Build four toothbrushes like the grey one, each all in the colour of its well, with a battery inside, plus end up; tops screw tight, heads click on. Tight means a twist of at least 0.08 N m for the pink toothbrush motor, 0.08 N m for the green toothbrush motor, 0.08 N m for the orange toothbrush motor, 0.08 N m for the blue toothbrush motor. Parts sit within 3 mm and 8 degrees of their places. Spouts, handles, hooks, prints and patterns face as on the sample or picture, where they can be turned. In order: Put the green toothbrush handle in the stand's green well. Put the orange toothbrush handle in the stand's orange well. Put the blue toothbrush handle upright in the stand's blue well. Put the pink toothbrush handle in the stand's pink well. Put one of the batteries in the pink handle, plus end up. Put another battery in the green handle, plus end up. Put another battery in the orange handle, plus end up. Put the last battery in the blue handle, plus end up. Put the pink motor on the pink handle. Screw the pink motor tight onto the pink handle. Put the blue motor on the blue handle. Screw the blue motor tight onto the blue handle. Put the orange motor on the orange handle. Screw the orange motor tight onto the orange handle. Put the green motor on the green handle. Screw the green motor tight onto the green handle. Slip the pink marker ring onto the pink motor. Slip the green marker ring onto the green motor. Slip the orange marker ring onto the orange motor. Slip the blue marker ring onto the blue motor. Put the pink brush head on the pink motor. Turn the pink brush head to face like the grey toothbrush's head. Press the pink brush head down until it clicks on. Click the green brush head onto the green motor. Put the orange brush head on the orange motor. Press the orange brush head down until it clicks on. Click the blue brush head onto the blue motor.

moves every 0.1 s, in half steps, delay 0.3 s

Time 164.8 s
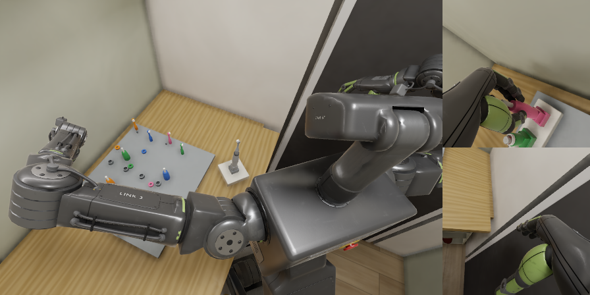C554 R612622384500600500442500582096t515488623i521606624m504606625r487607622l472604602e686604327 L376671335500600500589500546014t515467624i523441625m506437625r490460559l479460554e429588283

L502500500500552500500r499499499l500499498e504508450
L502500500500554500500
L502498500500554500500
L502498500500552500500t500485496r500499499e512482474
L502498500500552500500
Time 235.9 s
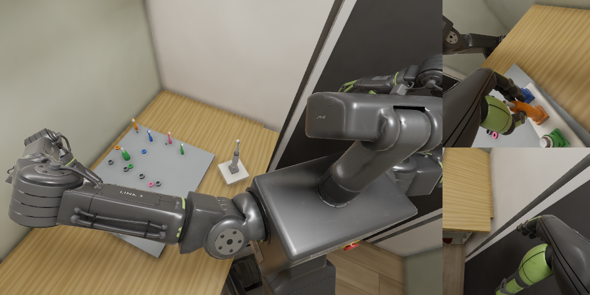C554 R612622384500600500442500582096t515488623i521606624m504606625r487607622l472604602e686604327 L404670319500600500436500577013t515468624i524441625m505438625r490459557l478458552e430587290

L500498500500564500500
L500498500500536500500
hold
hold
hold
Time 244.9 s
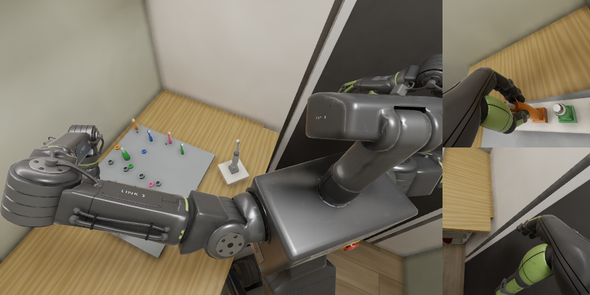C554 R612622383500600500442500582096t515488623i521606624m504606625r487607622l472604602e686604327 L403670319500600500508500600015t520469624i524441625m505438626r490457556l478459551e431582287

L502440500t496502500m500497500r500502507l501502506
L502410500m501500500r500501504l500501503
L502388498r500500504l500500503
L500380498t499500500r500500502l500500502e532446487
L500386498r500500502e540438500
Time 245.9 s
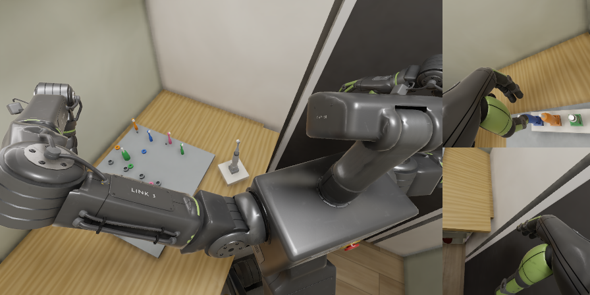C554 R613622383500600500442500582096t515488623i521606624m504606625r487607622l472604602e686604327 L404632319500600501508499600029t515475624i524432625m507431625r490459565l478460558e442564282

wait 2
L500498500
hold
L502502500502498498500
L506506501507496495500e501500494
L510510502513496492500
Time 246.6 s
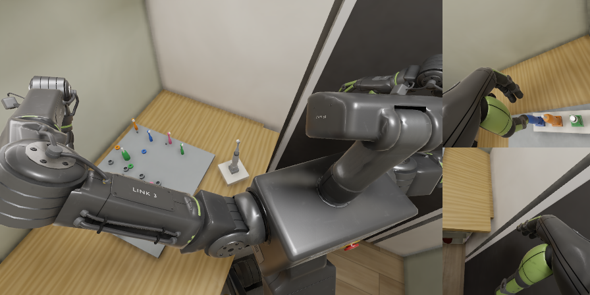C554 R612622383500600500442500582096t515488623i521606624m504606625r487607622l472604602e686604327 L404631319500600500508500600029t515475624i524432625m507431625r490460566l479461560e443564282

L514512502518494491500e503500480
L518518503522492487500e504498476
L521520505527488484500e503500470
L524520512533486481500e500504464
L527520519540484478500e500508460
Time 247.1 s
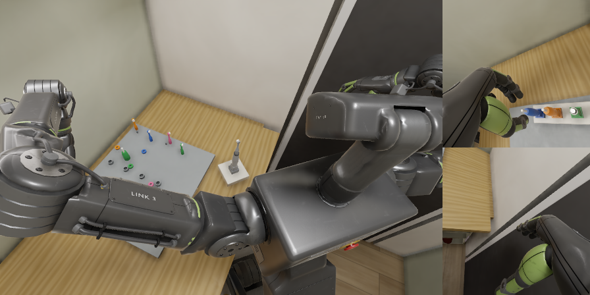C554 R612622383500600500442500582096t515488623i521606624m504606625r487607622l472604602e686604327 L406634320506599511503489599029t515475624i524432625m507431625r490460566l479461560e443564278

L530518525544480477500e501510454
L531514531548474475500e502514452
L530506539553470474500e502518448
L527498547555466472500e502522448
L520488552557462471500e500526447
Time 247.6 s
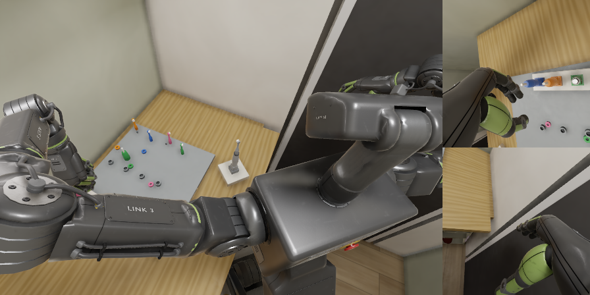C554 R612622383500600500442500582096t515488623i521606624m504606625r487607622l472604602e686604327 L414639326520586547483456588029t515475624i524432625m507431625r490460566l479461560e443566267

L512480553560456467500e501532445
L498472552558450465500e501538445
L486466548557446462500e498544449
L473464544555442458500e498546451
L460470534550438455500e497552455
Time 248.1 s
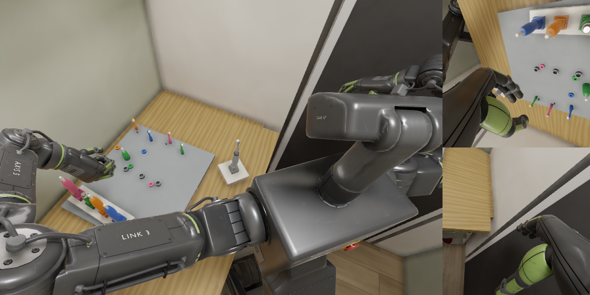C554 R612622383500600500442500582096t515488623i521606624m504606625r487607622l472604602e686604327 L419635341512544589441431542029t515475624i524432625m507431625r490460566l479461560e443574252

L452480525544436450500e496556461
L445494516537436445500
L442512509530436440500
L447534504523438435500
L460556500513444431500
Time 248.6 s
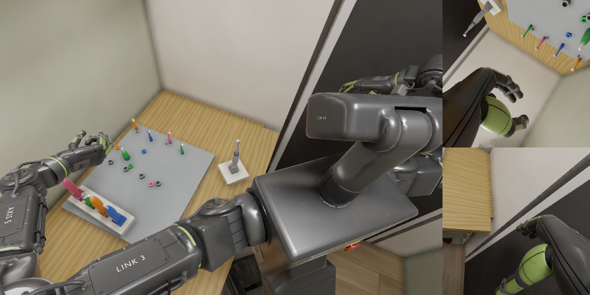C554 R612622383500600500442500582096t515488623i521606624m504606625r487607622l472604602e686604327 L407627351466504594413460471029t515475624i524432625m507431625r490460566l479461560e442588241

L474574500505450428500
L489584504497456427500e491556494
L504586511491464432500e487556504
L516576515484472437500e486550510
L526564516479476442500e485544516
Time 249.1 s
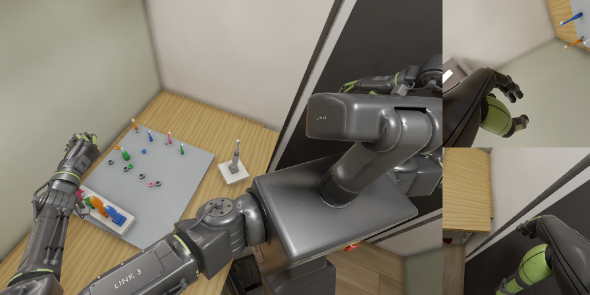C554 R612622383500600500442500582096t515488623i521606624m504606625r487607622l472604602e686604327 L395641350431529567436518426029t515475624i524432625m507431625r490460566l479461560e440603238

L532550517478480448500e485540520
L546544519475490452500e482530522
L550536516475494455500e488526524
L555526511474496459500e488524522
L560518507476500462500e488520524
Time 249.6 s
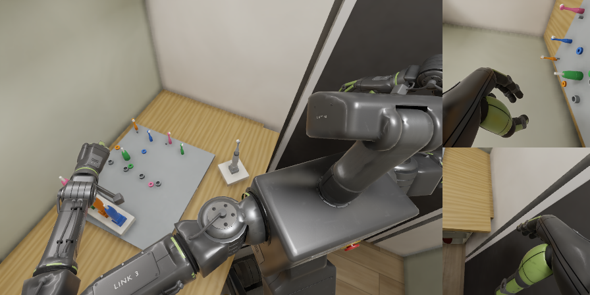C554 R612622383500600500442500582096t515488623i521606624m504606625r487607622l472604602e686604327 L401662353447573542469530410029t515475624i524432625m507431625r490460566l479461560e436614242

L560512503475502466500e488514524
L559506501476504470500e488508526
L557500497478506474500e491508521
L552498494479508476500e491504519
L544494493481508481500e493506517
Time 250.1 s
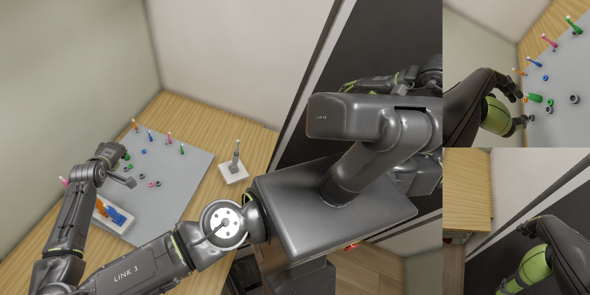C554 R612622383500600500442500582096t515488623i521606624m504606625r487607622l472604602e686604327 L418669355477595522478517404029t515475624i524432625m507431625r490460566l479461560e433619248

L538494492482506485500
L532492493486506488500
L526494492489504490500
L517494495493504493500
L511496498495502495500
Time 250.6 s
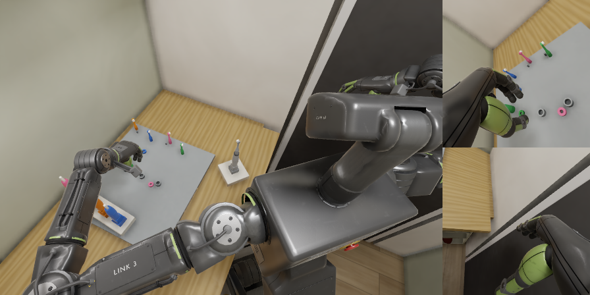C554 R612622383500600500442500582096t515488623i521606624m504606625r487607622l472604602e686604327 L431668352495600505474504403029t515475624i524432625m507431625r490460566l479461560e431620253

hold
L500498500500500500500
hold
hold
hold
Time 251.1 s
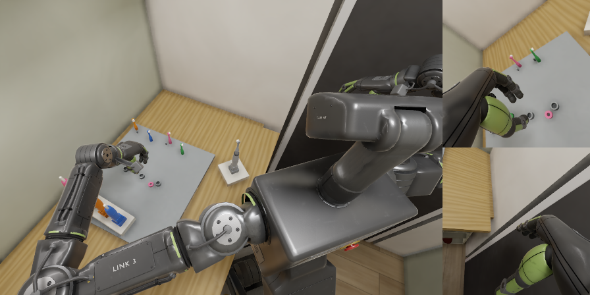C554 R612622383500600500442500582096t515488623i521606624m504606625r487607622l472604602e686604327 L434667351500600500472500404029t515475624i524432625m507431625r490460566l479461560e430619254

hold
hold
L500500500
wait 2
L483504516500494500500t500502500i500497500m500498500
L466510535500488500500t500506500i500494500m500494500
L449516555500482500500
L436520569500476500500
L429524576500472500500t500501500
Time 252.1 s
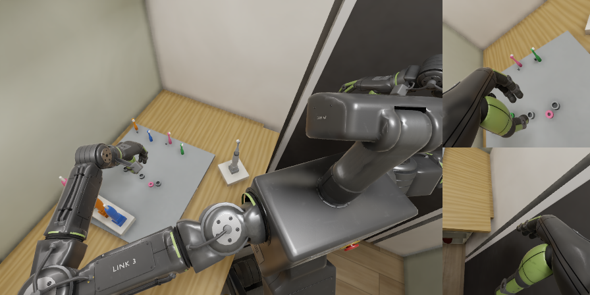C554 R612622383500600500442500582096t515488623i521606624m504606625r487607622l472604602e686604327 L432668353500600500475500403031t515476624i524430625m507430625r490460566l479461560e429618257

L429524576500472502500e487474583
L432526572500474502500e489478583
L437526565502476502500e494484578
L454530545502480502500e499490559
L471526528502486502500e500496540
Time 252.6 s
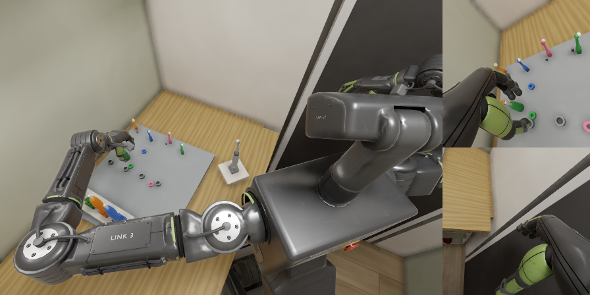C554 R612622383500600500442500582096t515488623i521606624m504606625r487607622l472604602e686603327 L415674371501600499497499400040t515481624i524426625m507425626r490460566l479461560e425611277

L486516512e501500518
L497504504500498500500e501500504
hold
hold
hold
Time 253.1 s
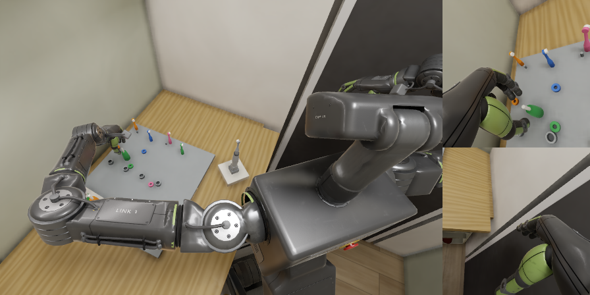C554 R612622384500600500442500582096t515488623i521606624m504606625r487607622l472604602e686604327 L405681381500600500510500400040t515481624i524426625m507425626r490460566l479461560e425610287

hold
L502524502502500500500t500495500i500505500m500505500
L503552505
L503562505502500498500t500495500m500505500
L502552502t500496500i500505500m500506500
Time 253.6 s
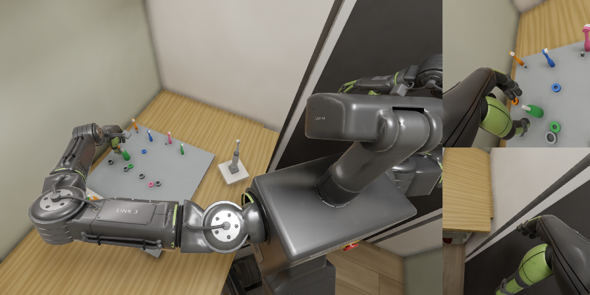C554 R612622384500600500442500582096t515488623i521606624m504606625r487607622l472604602e686604327 L406682381500600500510500401039t515480624i524427625m507426626r490460566l479461560e425611288

L500534500t500496500m500506500
L502516500t500496500i500505500m500506500
Lt500496500i500505500m500506500
L500500498t500496500i500505500m500506500
Lt500496500i500505500m500503500
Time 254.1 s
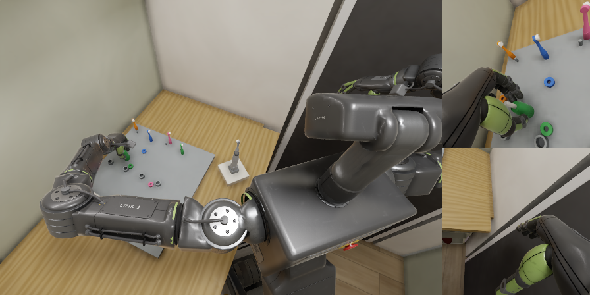C554 R612622384500600500442500582096t515488623i521606624m504606625r487607622l472604602e686604327 L406695382501600501510501401023t515473624i524434625m507436626r490460566l479461560e425615291

Lt500501500i500505500m500500499
Li500505500
Li500505500
Lt500493498i500501499m500504499
Lt501487497i499501498m499505498r500500497l501499498
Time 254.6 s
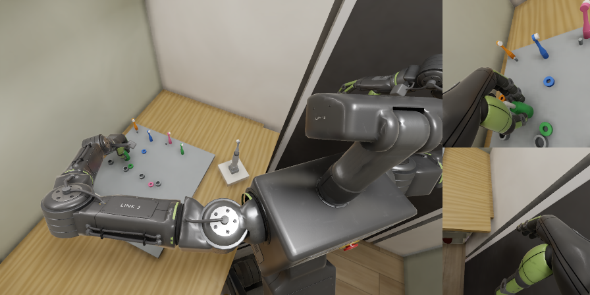C554 R612622384500600500442500582096t515488623i521606624m504606625r487607622l472604602e686604327 L406695382501600501510501401018t515473625i524441626m507438625r490460566l479461560e425615291

Lt501488498i499501499m499504499
Lt501489497i499503499m499505498r500500497l501500497
Lt501489497i499505499m500507498r500500497l500500497
L502498498t501488497i499506498m500508497r500500497
Lr500500497l500500498
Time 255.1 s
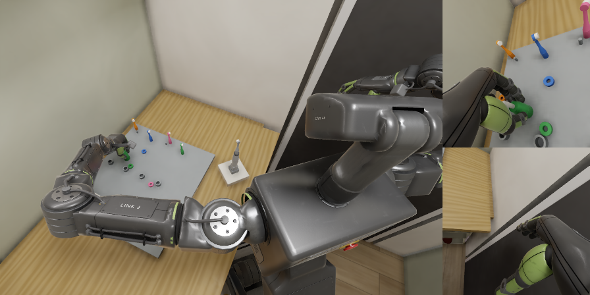C554 R612622384500600500442500582096t515488623i521606624m504606625r487607622l472604602e686604327 L406695382501600501510501401015t515470624i524441625m506438625r490460564l479461558e425615291

Lt500488497r500500497l501499498
Lm500507497l501499498
Lr500499497l500499498
L500484498500494500500
L500460498500486500500l500499498
L498442488500472500500e497484467
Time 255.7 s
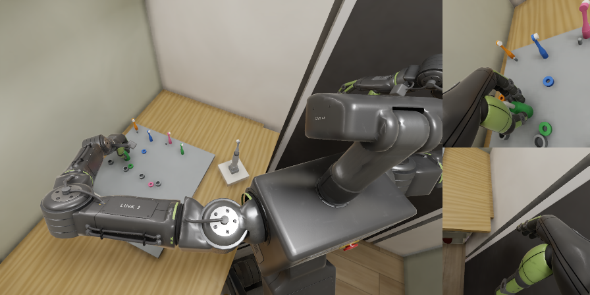C554 R612622384500600500442500582096t515488623i521606624m504606625r487607622l472604602e686604327 L406695382501600501510501401015t515470624i524442625m506439625r490460559l479460553e425615291

L495436471498456500500r499499499l500499499e498492449
L487434453498442500500t500487496
L482438436500434502500t500485496i499506498m500508497r499499499
L476440423502428502500t501483495m500509496r500498499
L475448415500424502500i499507498m499510496
